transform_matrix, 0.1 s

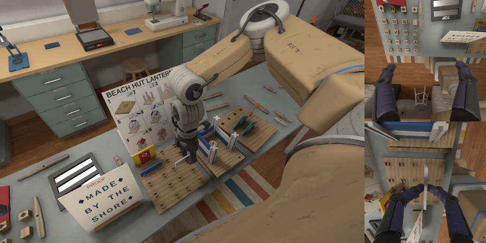R 318 -259 129, -1 0 -100, -100 8 1, 0, tips 0 -9 145, 0 8 146. L 345 222 344, 0 0 -100, 0 -100 0, 126, tips 0 75 146, 0 -74 147. Base. Head -38 48. Camera 78 -49 678, 52 -41 -75, -62 -79 0
right matrix: -0.083 -0.996 -0.014 0.318 -0.997 0.083 0.001 -0.259 0.000 0.014 -1.000 0.129; gripper: 0.000; thumb: 0.000 -0.009 0.145; index: 0.000 0.008 0.146
left matrix: 1.000 0.000 0.003 0.345 0.000 -1.000 0.001 0.222 0.003 -0.001 -1.000 0.344; gripper: 0.126; thumb: 0.000 0.075 0.146; index: 0.000 -0.074 0.147
base: 0.000 0.000 0.000
head: -0.665 0.840

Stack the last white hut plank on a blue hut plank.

right matrix: -0.083 -0.996 -0.018 0.338 -0.997 0.083 -0.003 -0.304 0.004 0.018 -1.000 0.147; thumb: 0.000 0.007 0.137; index: 0.000 -0.016 0.133
left matrix: 1.000 0.000 0.003 0.345 0.000 -1.000 0.002 0.222 0.003 -0.002 -1.000 0.344
